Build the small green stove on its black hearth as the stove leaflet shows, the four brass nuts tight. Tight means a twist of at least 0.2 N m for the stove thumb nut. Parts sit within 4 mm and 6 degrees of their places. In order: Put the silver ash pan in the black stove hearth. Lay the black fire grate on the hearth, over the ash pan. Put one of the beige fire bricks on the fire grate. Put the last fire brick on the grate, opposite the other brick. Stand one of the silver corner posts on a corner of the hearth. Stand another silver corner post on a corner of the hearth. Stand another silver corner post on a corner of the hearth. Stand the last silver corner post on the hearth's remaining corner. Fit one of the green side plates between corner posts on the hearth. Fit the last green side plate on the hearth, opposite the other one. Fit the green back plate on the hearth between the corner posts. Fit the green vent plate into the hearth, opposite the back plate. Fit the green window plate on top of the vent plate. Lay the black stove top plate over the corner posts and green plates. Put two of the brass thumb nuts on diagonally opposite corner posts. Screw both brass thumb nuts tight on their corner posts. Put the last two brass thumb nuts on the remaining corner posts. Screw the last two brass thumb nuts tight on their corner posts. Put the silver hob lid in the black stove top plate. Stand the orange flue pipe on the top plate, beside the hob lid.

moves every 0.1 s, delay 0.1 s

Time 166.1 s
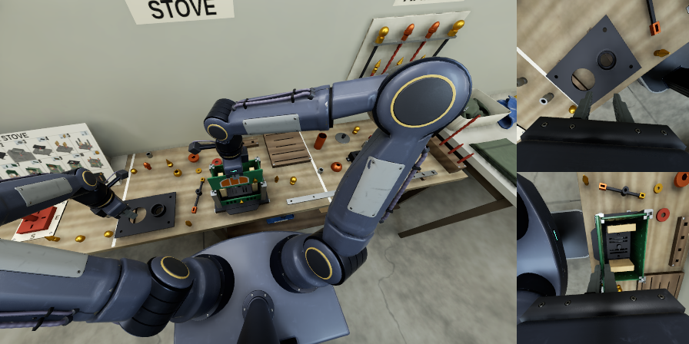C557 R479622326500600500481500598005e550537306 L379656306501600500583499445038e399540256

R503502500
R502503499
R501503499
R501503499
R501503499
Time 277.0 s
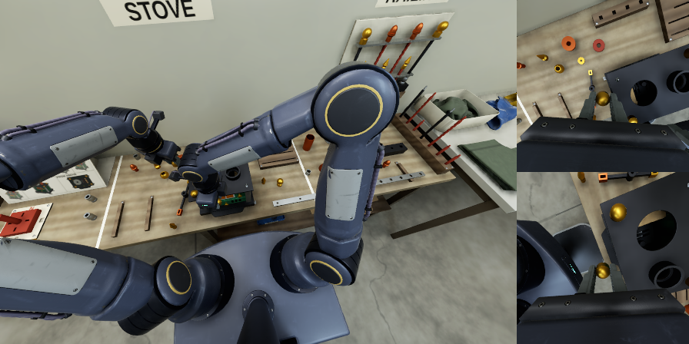C557 R463637310500600500498500600025e529537304 L425626344507598521596500471025e405538262

R518486512500455500500 L521500511502517499500
R518486513501455500500 L514507506501511499500
R518486513501455500500 L507510503
R518486512500456500500 L502510500
R517487512500456500500 L500506499500500500500
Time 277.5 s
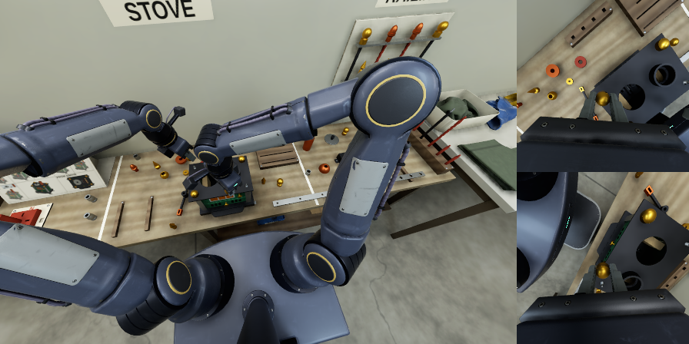C557 R473630318500600501424499565025e543537307 L434628349514597521584499445025e403541269

R517488513500456500500
R518490513500456499500
R517492512500457500500
R515496510500461500500
R514499509500466500500
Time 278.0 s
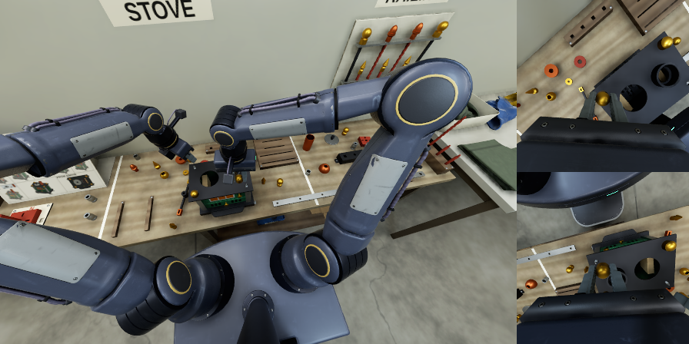C557 R482624325500600500401500489025e554539308 L434630349514597521584499445025e402541269

R510505507501475500500
R506511504501484500500
R503513501500492500500
R502512500
R501506499 L501499499
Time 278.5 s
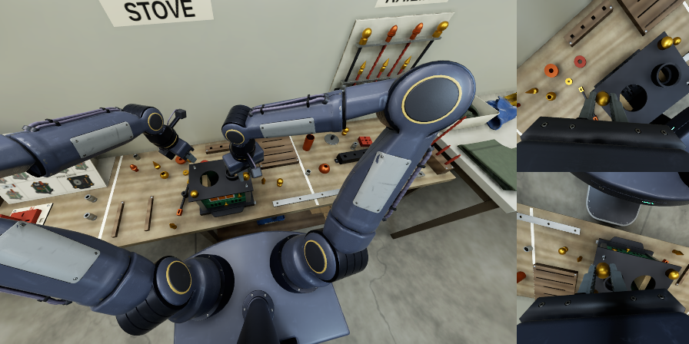C557 R487629328500600500414500449025e558541311 L434630349514597521584499445025e402541269

hold
hold
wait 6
R500500499 L500499499
hold
hold
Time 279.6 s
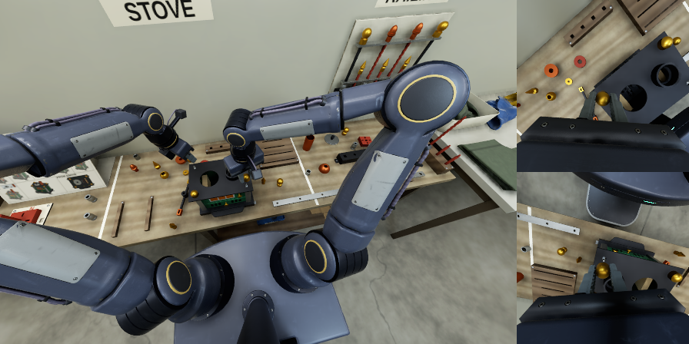C557 R487630328500600500414500450025e557541311 L434630349514597521584499445025e402541269

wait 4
R500500499 L500501498
R500502499 L500503498501501500500
R500504499 L500504497
R500505499500499500500 L500504497
R499505499 L500504498
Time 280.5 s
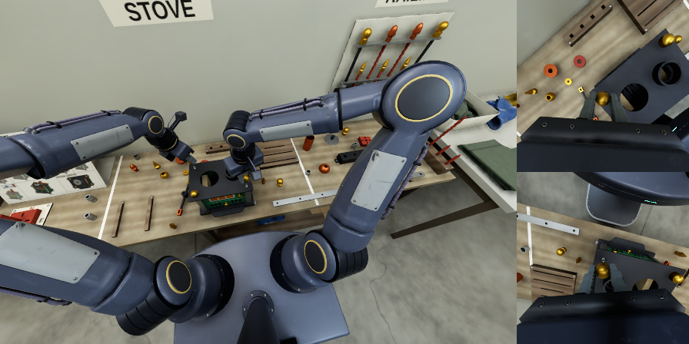C557 R487631328500600500414500449025e557542312 L434631349514597521583500444025e402541269

R499505499 L500504498
R500505499 L500504498
R501504499 L500505499
R501504499 L500505499
R500504499 L501504499
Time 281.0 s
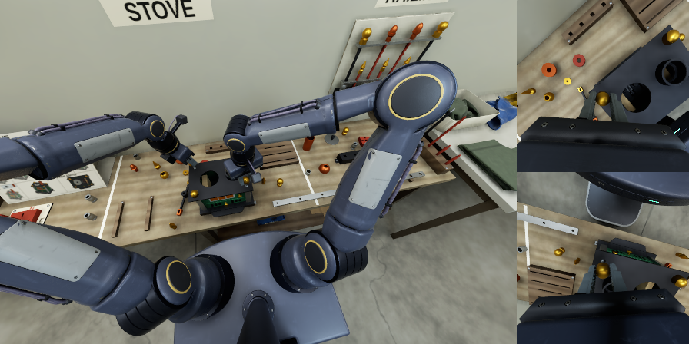C557 R486634328500600500414500449025e556543314 L434634348515597521583500445025e402542270

R500504499 L501504499
R501505499 L500504499
R501505499 L500504499
R500504499 L501504499
R500504499 L501504499
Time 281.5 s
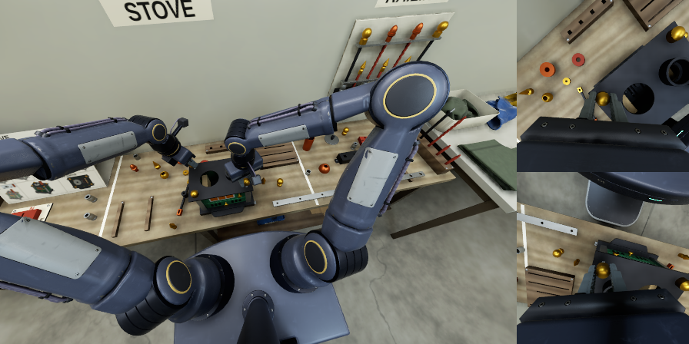C557 R486637328500600500414500449025e555543315 L434637348514597521583500445025e401542271

R501504499 L501504499
R501504499 L500504499
R500504500 L500504499
R500505500 L500504499
R500504499 L501504499
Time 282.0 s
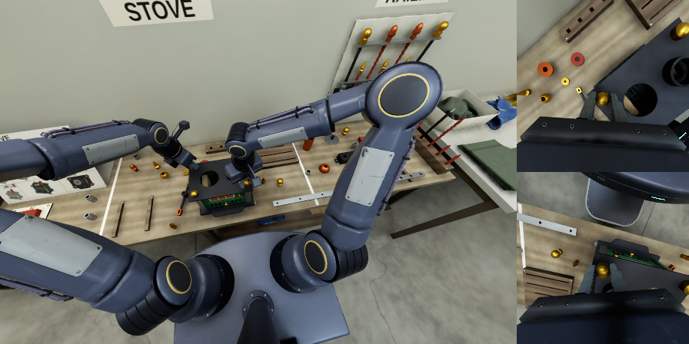C557 R486641328500600500414500449025e554544317 L434640348514597521583500444025e401543273

R501503499 L501503499
R501502499 L500502499
L500501499
hold
hold
R500500499500523501500 L501501499500524501500
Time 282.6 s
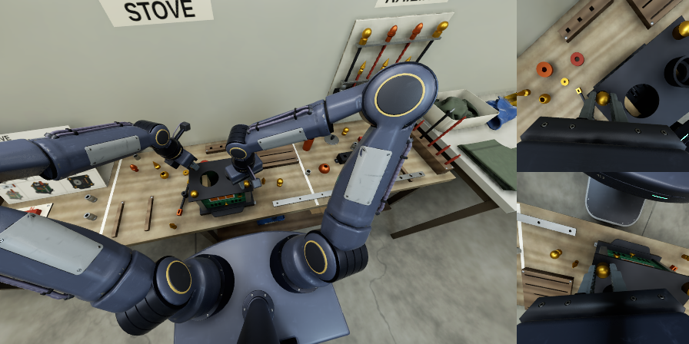C557 R486642328500600500414500449025e554545317 L434641348514597521583500444025e400544274

R500499499500547501500 L501500498500547501500
R500499499500556500500 L501500498500556500500
R500499499500554500510 L501500498500555500510e477527516
R500499499500537500500 L501500498501537500500
R500499499500514500500 L501500498501514500500
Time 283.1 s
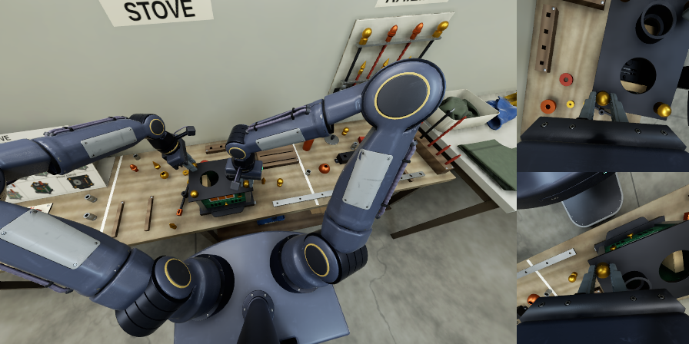C557 R486641328500600500402500522025e551541312 L434641348525597506522500402025e392552278

L501500499500503500500
hold
L500499499
R501500499500498500500 L500499499500497500500
R501500499500485500500 L501499500500479501500
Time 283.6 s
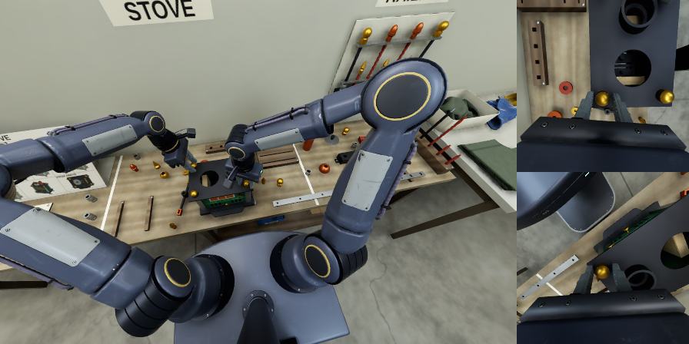C557 R486641328500600500406500534035e550540312 L434641348525597503510500400035e390554280

R501500500500469500500 L501500502499457503500
R502499500500462500500 L501500502499445504500
R501499499500461500500 L500500502498443503500
R501500499500460500500 L500499501497443502500
R500500499500462500484 L500499500497444501500
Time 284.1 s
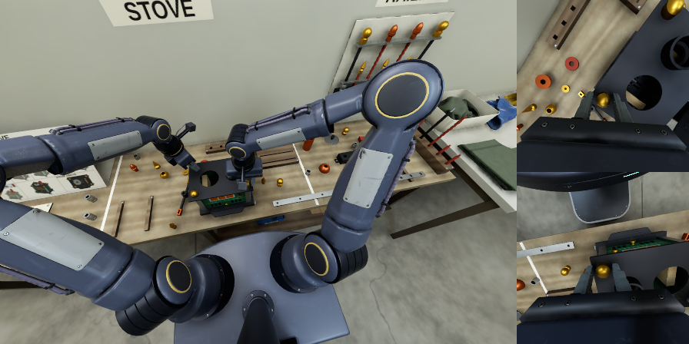C557 R486641328500600500402500482035e552543315 L434641349513598516575500434035e400545277

R500500499500475500500 L499500499497443501500e519492507
L498500498496444500500
L498500498496443499500
L499499498497444498500
R500499499 L500499497497443498500
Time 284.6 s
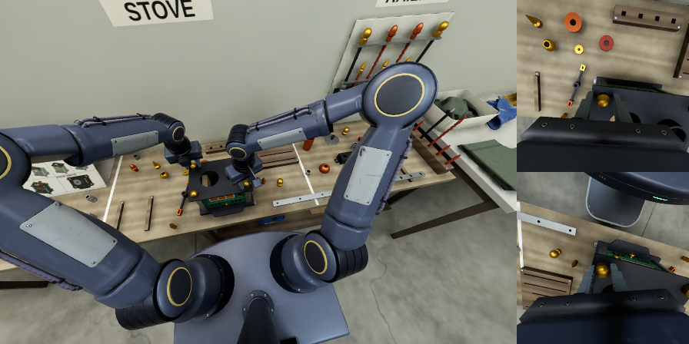C557 R486642328500600500415500447025e554545317 L433642349496599513594500533035e411541280

L500499497497444497500
R500499499500500501492 L500499497498443496500
L501500497499444496500
L501500498500443496500e507500504
R500499499500500500500 L501499499501444496500
